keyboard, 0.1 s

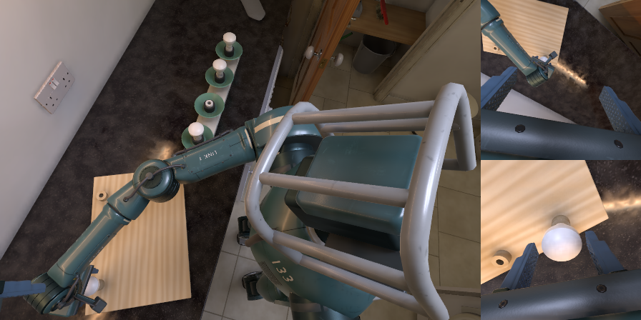R -359 823 -36, -7 100 1, -17 0 -99, 64. L -212 357 -80, 0 100 0, 13 0 -99, 110. Base. Camera 903, 6 92 39, 100 -7 0

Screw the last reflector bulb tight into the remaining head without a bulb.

R> f1
